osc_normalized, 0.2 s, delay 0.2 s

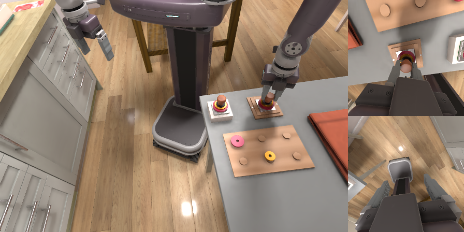R 316 -142 233, 0 0 -100, 0 -100 0, 94. L 162 439 67, -2 2 -100, 12 -99 -2, 30. Base. Camera 679 350 605, -48 -30 -82, -41 91 -10

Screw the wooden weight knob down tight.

[0.000, 0.000, 0.000, 0.000, 0.000, 0.000, -1.00, 0.002, 0.001, 0.001, 0.002, -0.003, -0.653, 0.98, 0.000, 0.000, 0.000]
